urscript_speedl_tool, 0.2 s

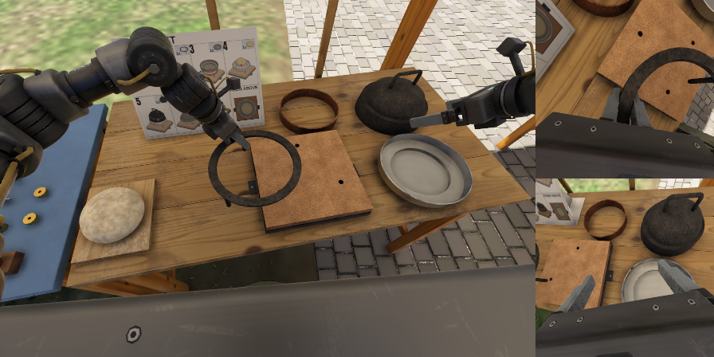R 382 361 401, -31 77 56, 87 0 48, 110. L -69 478 419, 46 88 11, 48 -14 -86, 19. Base. Camera 607, 0 85 53, 100 0 0

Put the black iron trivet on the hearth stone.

speedl(in_tool([0.000, 0.000, 0.000, 0.00, 0.00, 0.00]), a=5) # right
rq_move(0) # right
speedl(in_tool([0.198, 0.038, 0.110, -0.10, -0.04, 0.23]), a=5) # left
rq_move(255) # left
set_base([0.000, 0.000, 0.00])
